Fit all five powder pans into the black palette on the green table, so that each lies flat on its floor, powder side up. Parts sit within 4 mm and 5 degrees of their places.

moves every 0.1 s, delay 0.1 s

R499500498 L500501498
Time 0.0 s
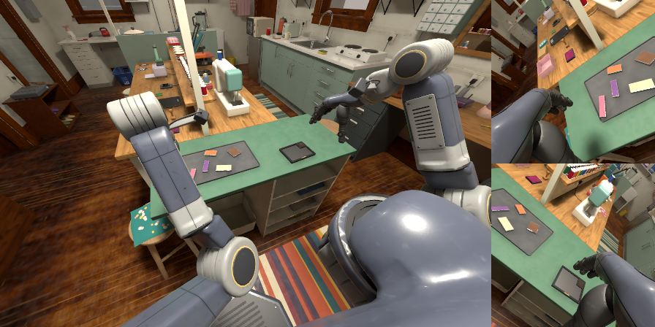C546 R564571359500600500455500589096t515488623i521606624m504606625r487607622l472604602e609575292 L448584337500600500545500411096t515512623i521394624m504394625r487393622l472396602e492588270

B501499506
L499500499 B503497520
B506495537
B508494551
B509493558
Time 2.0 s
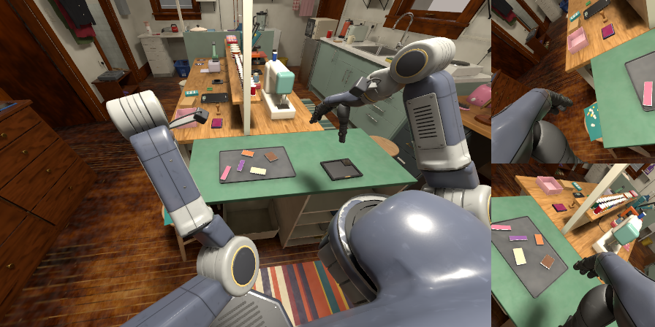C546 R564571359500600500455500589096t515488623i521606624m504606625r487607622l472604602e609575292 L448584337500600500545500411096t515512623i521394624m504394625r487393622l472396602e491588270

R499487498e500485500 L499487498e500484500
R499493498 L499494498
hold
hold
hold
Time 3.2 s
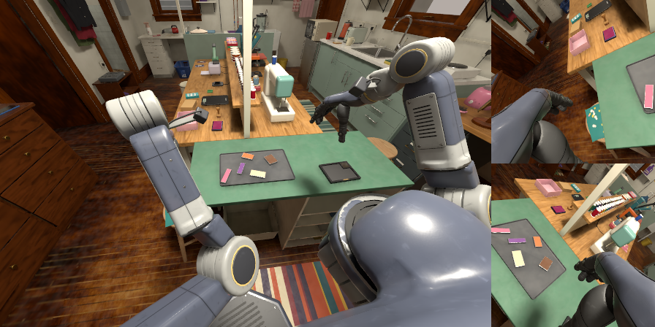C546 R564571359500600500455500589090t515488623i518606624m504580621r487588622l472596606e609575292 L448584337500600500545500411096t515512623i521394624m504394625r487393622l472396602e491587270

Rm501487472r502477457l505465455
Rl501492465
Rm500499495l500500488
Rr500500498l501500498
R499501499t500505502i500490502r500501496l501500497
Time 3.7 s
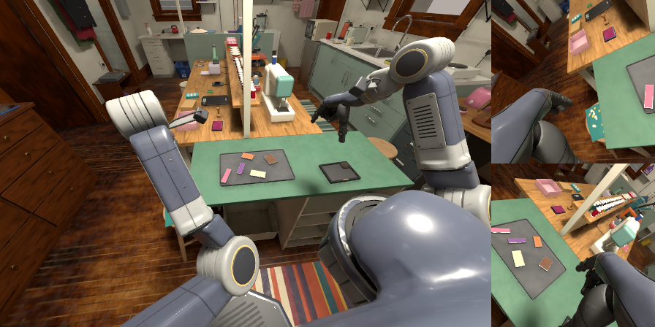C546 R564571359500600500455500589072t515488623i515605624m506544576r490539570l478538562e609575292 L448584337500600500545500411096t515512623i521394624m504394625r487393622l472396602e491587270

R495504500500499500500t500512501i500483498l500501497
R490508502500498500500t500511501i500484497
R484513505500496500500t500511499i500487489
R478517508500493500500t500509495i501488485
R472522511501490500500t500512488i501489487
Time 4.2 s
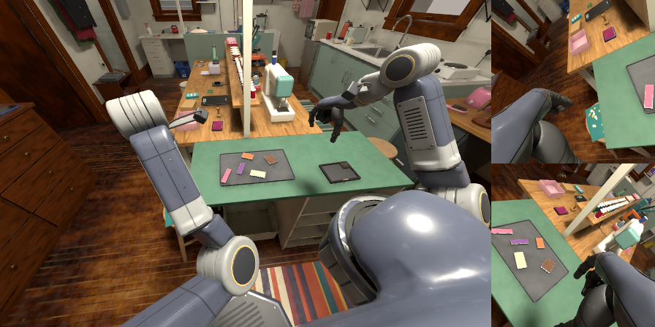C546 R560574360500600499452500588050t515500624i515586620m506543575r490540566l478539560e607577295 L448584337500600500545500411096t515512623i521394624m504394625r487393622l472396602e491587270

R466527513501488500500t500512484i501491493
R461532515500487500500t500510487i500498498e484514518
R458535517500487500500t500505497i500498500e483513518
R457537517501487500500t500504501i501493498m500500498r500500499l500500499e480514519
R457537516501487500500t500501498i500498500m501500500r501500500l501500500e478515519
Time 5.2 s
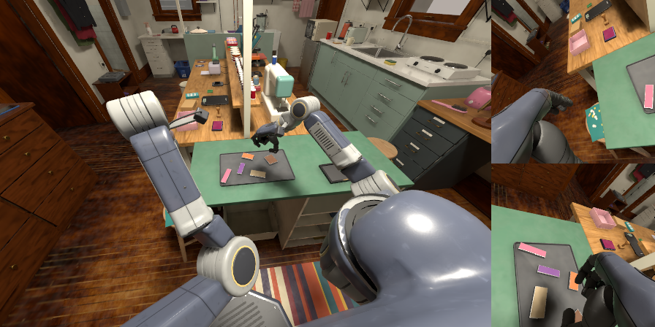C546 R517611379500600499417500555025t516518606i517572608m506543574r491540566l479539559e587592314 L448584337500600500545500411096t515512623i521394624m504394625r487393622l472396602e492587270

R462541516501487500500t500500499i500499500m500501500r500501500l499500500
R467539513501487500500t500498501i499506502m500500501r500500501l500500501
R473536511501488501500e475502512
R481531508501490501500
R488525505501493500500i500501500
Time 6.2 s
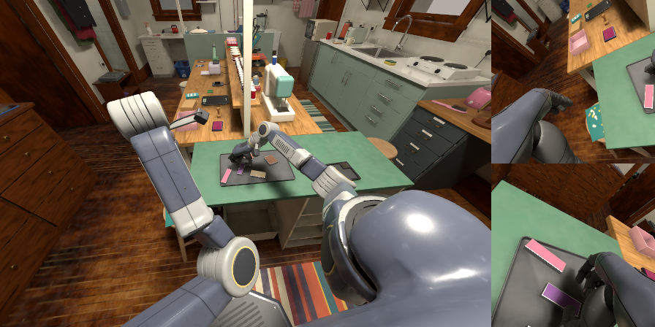C546 R495642389500600499403501526021t517522606i517572608m506543574r490540566l479539559e566598323 L449584337500600500545500411096t515512623i521394624m504394625r487393622l472396602e492588270

hold
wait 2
R499500498
hold
hold
R500502499
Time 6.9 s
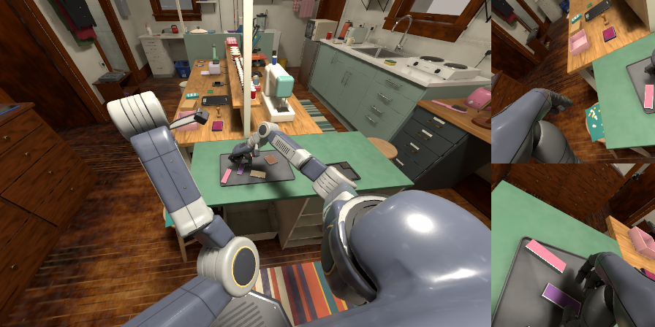C546 R495642389500600500403500526021t517522606i517572608m506543574r490540566l479539559e566598323 L449584337500600500545500411096t515512623i521394624m504394625r487393622l472396602e492588270

R500507498
R499512498
R499515498500499500500
R500515498
R500512499
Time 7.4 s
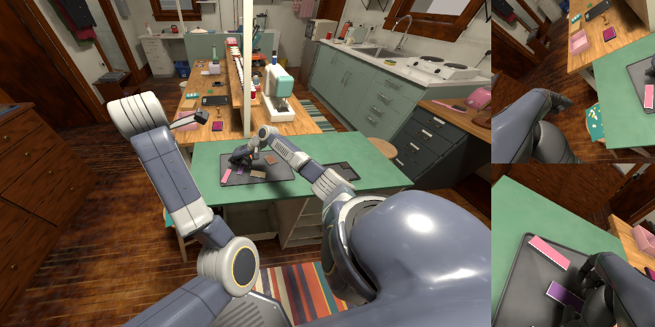C546 R495647388500600500403500525021t517522606i517572608m506543574r490540566l479539559e565600322 L449584337500600500545500411096t515512623i521394624m504394625r487393622l472396602e492588270

R500509499
R500506499
R500504499
hold
hold
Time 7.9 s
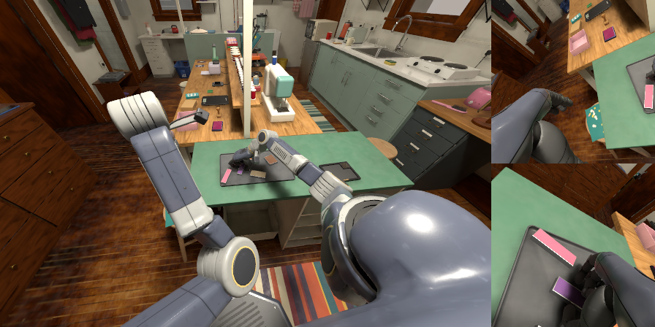C546 R495651389500600500403500525021t517522606i517572608m506543574r490540566l479539559e564602321 L449584337500600500545500411096t515512623i521394624m504394625r487393622l472396602e492588270

hold
Rt500505500i500495500
hold
Ri501495500
Ri501495500
Ri501495500
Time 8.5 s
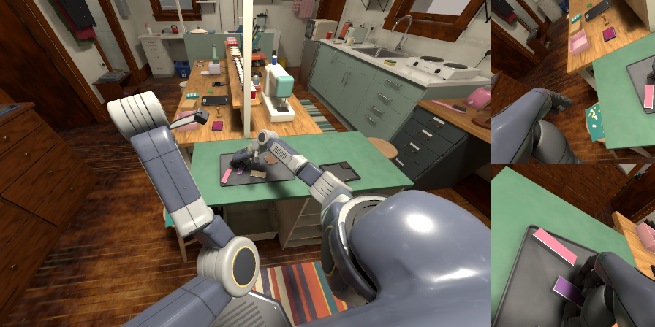C546 R495651389500600500403500525014t517527606i517567608m506543574r490540566l479539559e564602321 L449584337500600500545500411096t515512623i521394624m504394625r487393622l472396602e492588270

Rt500501500i500495500
Rt501501500i499500500
Rt501503498i501496498m500500499r500500499l500500499
Rt501508497i502492496m500500497r500500497l500500497
Rt501511495i502488494l501500497
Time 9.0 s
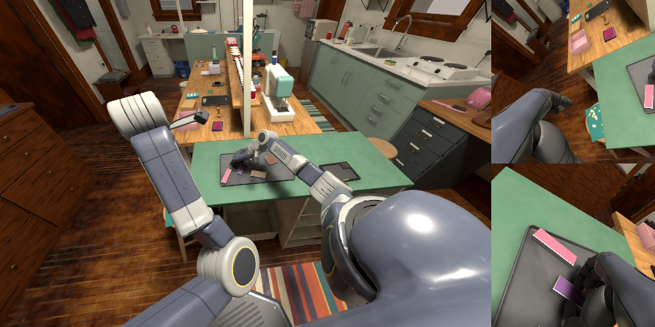C546 R495651388500600500403500525011t518528606i518564608m506543573r490540566l479539559e564602321 L449584337500600500545500411096t515512623i521394624m504394625r487393622l472396602e492588270

Rm500500497r500500497
Rt501512495i502487494m500500497r500500497l501501498
Rm500500497l501500498
Rm500500497r500500497l500500498
Rm500500497r500500497l500500498
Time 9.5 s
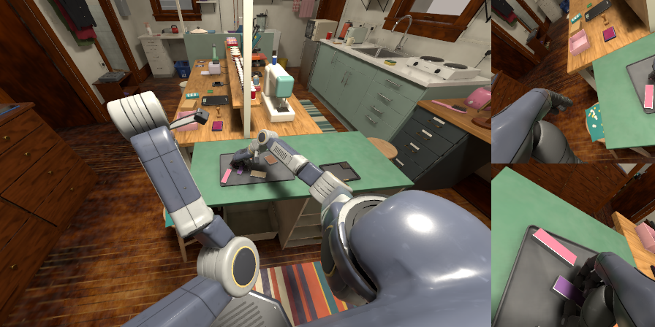C546 R495651389500600500403500525010t518529607i518564608m506543568r490540561l479540555e564602321 L449584337500600500545500411096t515512623i521394624m504394625r487393622l472396602e492588270

R500499498
R500496498m500500497r500501497l500501498
R501491499500503500500
R502486499500508501500
R508485498500514501500t500512494m500501498r500501499l500501499e515498495
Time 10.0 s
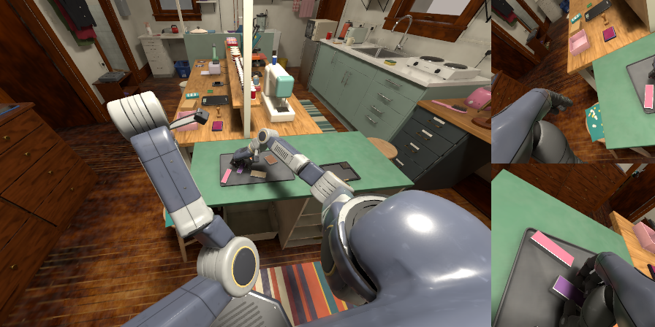C546 R495649388500600500404500528010t518529607i518563608m506544564r490541557l479541552e565602321 L449584337500600500545500411096t515512623i521394624m504394625r487393622l472396602e492588270

R516486498500519500500
R524487498500522500500
R529490497500523500500r499502499
R532492498500523499500
R533493498500523499500
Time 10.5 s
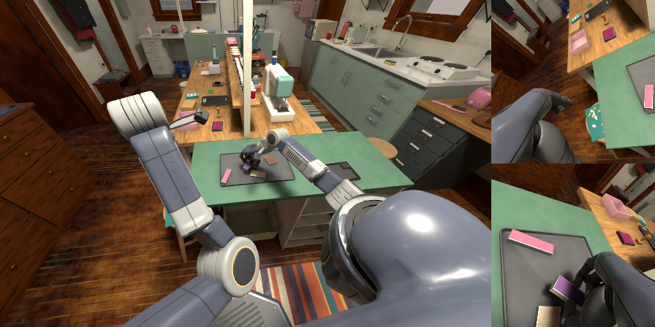C546 R507641388499600500422499563011t518529607i518564608m506545563r490542556l478541551e575603314 L449584337500600500545500411096t515512623i521394624m504394625r487393622l472396602e492588270

R533495497500523500500e516504484
R533495498500523500500
R534496498500523500500
R534497497500523500500
R534497497500523499500
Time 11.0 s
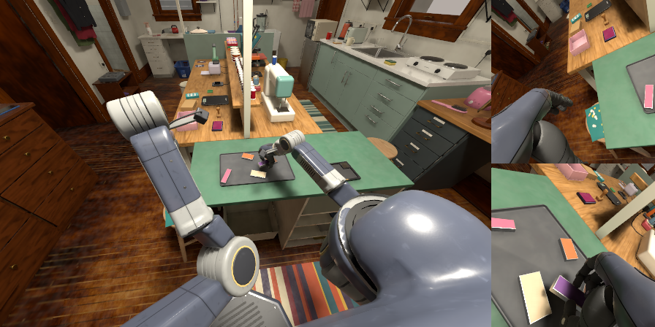C546 R526639387499600500457499590011t518529607i518564608m506545563r490543556l478542551e583607304 L448584337500600500545500411096t515512623i521394624m504394625r487393622l472396602e492587270

R533498498499523499500
R533498498499523500500
R534499498500523500500e504502492
R534499498500523499500e504501493
R533500497500523499500e502501495
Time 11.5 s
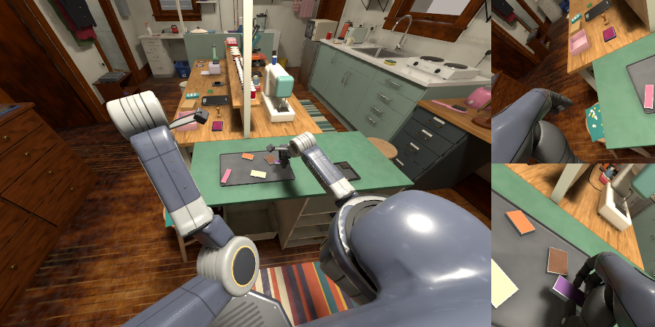C546 R545637387499600500500500600011t518529607i518564608m506545563r490543556l478542551e585611297 L448584337500600500545500411096t515512623i521394624m504394625r487393622l472396602e492588270

R534500497500523500500
R534500498500523500500
R534501498500523499500
R533501497499523499500
R534501497499523499500t499511495i503486493m500501500
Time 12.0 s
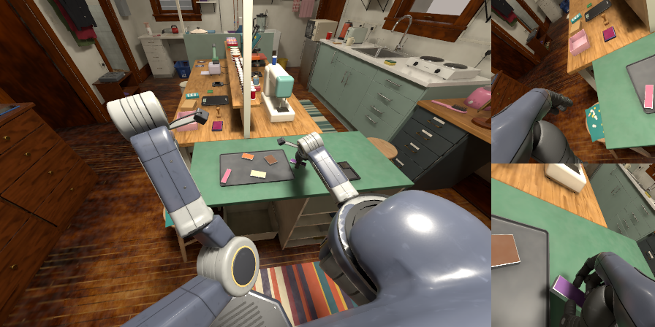C546 R564638386500600500544500590011t518529607i518564608m506545563r490543556l478542551e585612294 L448584337500600500545500411096t515512623i521394624m504394625r487393622l472396602e492588270

R534501498500523499500e502496504
R534502498500523500500e503495505
R534503498500523500500e501495506
R533504498500523499500e500495507
R533504497500523499500
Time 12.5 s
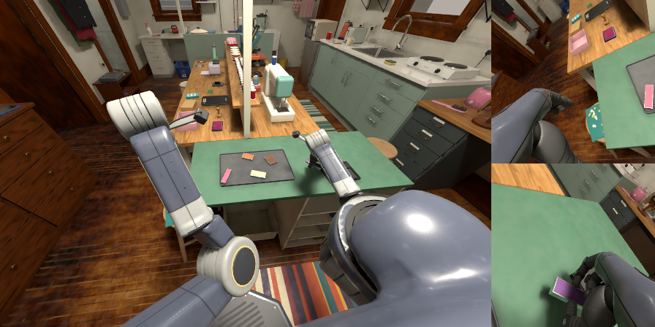C546 R583639385499600500578501562011t516529607i520563608m506545563r490543556l478542551e586611296 L448584337500600500545500411096t515512623i521394624m504394625r487393622l472396602e492588270

R531505497500523499500
R528505498500523500500
R523506498500520500500
R518507498500515499500
R512507499500510499500
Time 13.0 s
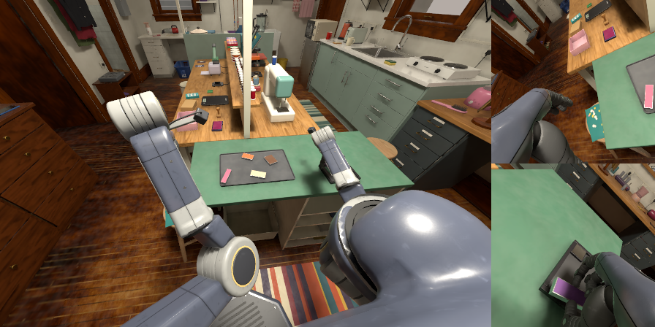C546 R599642384499600500597501525011t516529607i520563609m506545563r490543556l478542551e584609300 L448584337500600500545500411096t515512623i521394624m504394625r487393622l472396602e492588270

R506506499500506500500
R502504498t502511494
R500502498
hold
hold
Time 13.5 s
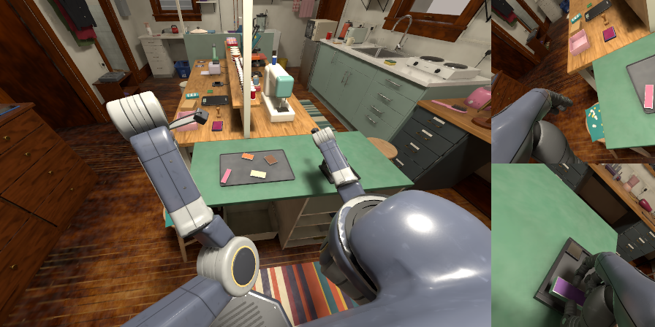C546 R602644384500600500598501518011t517529607i520563609m506545563r490543556l478542551e584608302 L448584337500600500545500411096t515512623i521394624m504394625r487393622l472396602e492588270

R500500499500503498500
R500501498500506498500
R500505498499506503500
R501508498498505508500
R501510499498503508500
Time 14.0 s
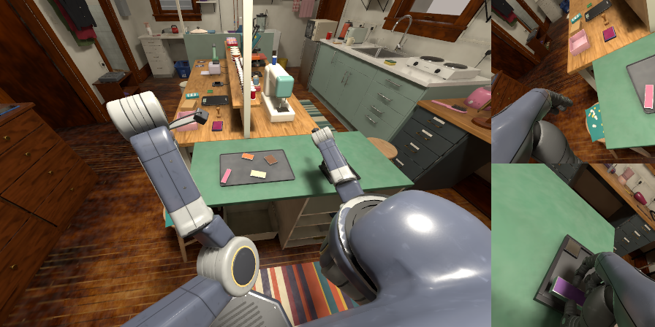C546 R602646384497600498599503510011t517529607i520563609m506545563r490543556l478542551e583608303 L448584337500600500545500411096t515512623i521394624m504394625r487393622l472396602e492588270

R501510499499501505500e502496503
R500508499500500503500
R500504499
R498502500
R497501500
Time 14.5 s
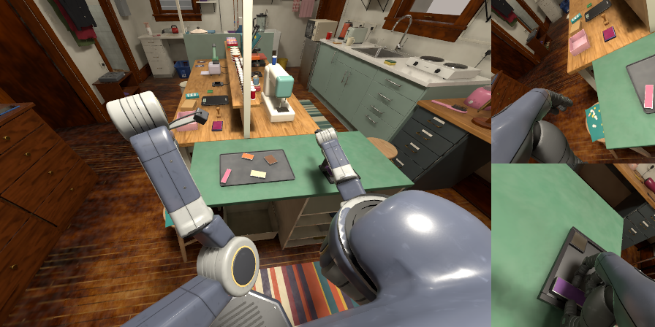C546 R602650384490599497599510509011t517529607i520563609m506545563r490543556l478542551e583607304 L448584337500600500545500411096t515512623i521394624m504394625r487393622l472396602e492588270

R497501501
R497501500 L500501499
Rt502511495
R499501499
hold
hold
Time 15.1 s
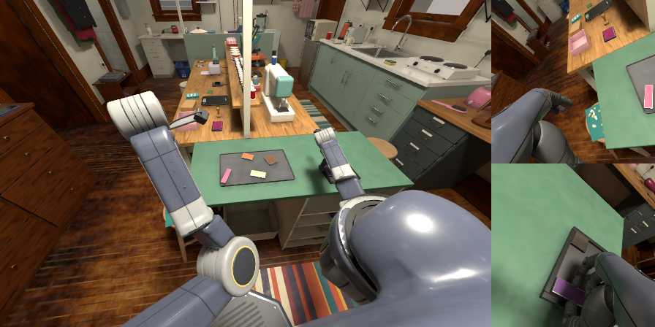C546 R601650385490599497599510509011t517529607i520564609m506545563r490543556l478542551e582607305 L448584337500600500545500411096t515512623i521394624m504394625r487393622l472396602e492588270

Rt501506498i500493497
Rt499500500i500499500
Rt500498500i500501500
Rt500497500i500503500
Rt500495501i500504500
Rt500496501
Rt500497500
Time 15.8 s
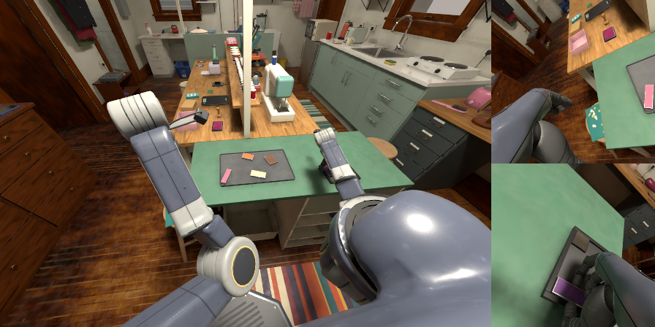C546 R601650385490599497599510509015t516526607i520566609m506545563r490543556l478542551e582607305 L448584337500600500545500411096t515512623i521394624m504394625r487393622l472396602e492588270

hold
Rt500498499
Rt500501499i499501499m500499504r500499504l500499502
R500499499i498501499m500498507l501498505
Rm500498507r500498507l500499504
Rm500499507
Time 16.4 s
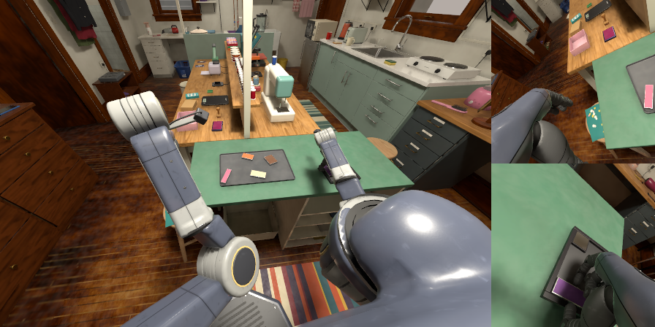C546 R601650385490599497599510509017t516525606i518569608m506544568r490542560l478540554e582607305 L448584337500600500545500411096t515512623i521394624m504394625r487393622l472396602e492588270

Rm500500505r500501503l500500502
Rr500500502
R499497499t499492501i498508500r500500502
R499493499t499491501i498509500l500500502
R496487499500497500500
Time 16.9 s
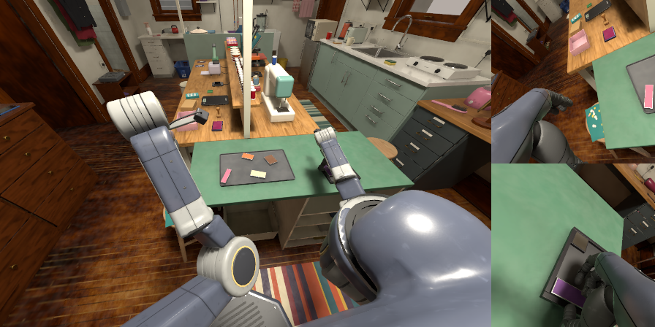C546 R601649385490599497599510509022t516521607i517573608m506543574r490541565l478540557e582607305 L448584337500600500545500411096t515512623i521394624m504394625r487393622l472396602e492588270

R491482498501493500500t500497500r500499501
R481481497501489500500l501500501
R469484497501484500500
R459487496501481499500e499506494
R452490496502480499500l500499501e497506496
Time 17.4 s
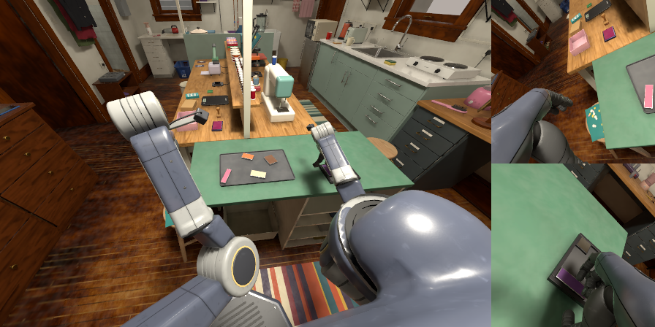C546 R590640384491600497595510529030t516516607i516578608m506543574r490540566l479540559e583608303 L448584337500600500545500411096t515512623i521394624m504394625r487393622l472396602e492588270

R448492496502480500500e494506498
R446494496501480500500e493505501
R446497495501480499500e492505503
R446498495502480499500e491504504
R446500496502480500500e490503505
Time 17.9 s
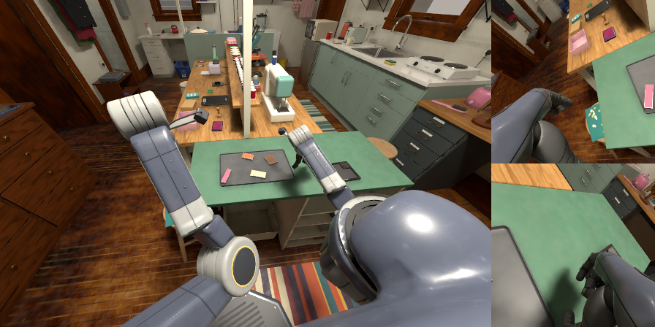C546 R562636382495600497577506563030t516516607i516578608m506543574r490540566l478539560e580611302 L448584337500600500545500411096t515512623i521394624m504394625r487393622l472396602e492588270

R446501496501480500500e489502507
R447503495501481499500e489501508
R447505496502481499500e489500509
R450506496502480499500e489500508
R455508496502480498500e491500507
